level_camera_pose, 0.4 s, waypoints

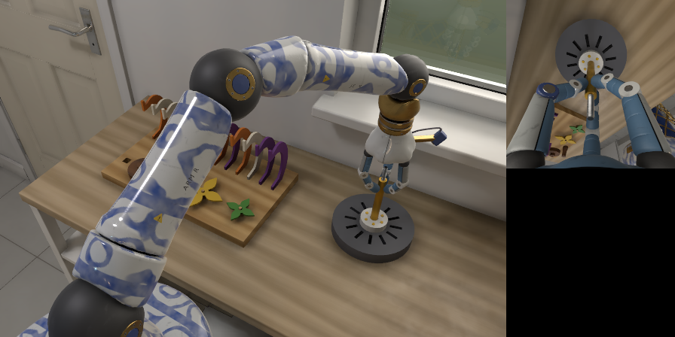R 246 667 669, 2 100 1, -45 1 -89, 9, tips 0 -13 146, 13 2 146, -8 10 146. Base. Camera 816, -1 68 73, 100 2 0
R561667417502600501455501411009t500500500i500500500m500500500 B500500500

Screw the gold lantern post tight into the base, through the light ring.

R561667417502600501449501414014t501520488i469499481m518473481 B500500501
